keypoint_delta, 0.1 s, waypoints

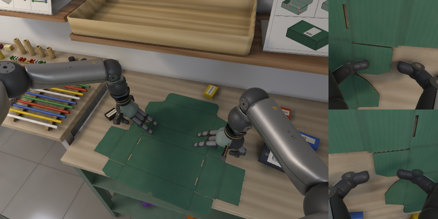R 180 733 430, -7 99 13, -92 -11 37, 44, tips 0 -32 129, 23 102 129, 0 30 131, -23 102 129. L -178 753 586, 11 99 -4, -91 11 39, 44, tips 0 32 129, 23 -103 129, 0 -30 130, -23 -103 129. Base. Camera 763, -4 75 66, 100 6 0

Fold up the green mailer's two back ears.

R501514504502499500501501500t500500500i500500500m500501500r500500500 L500500499496500502505499498t500500500i500500500m500500500r500500500 B500500500
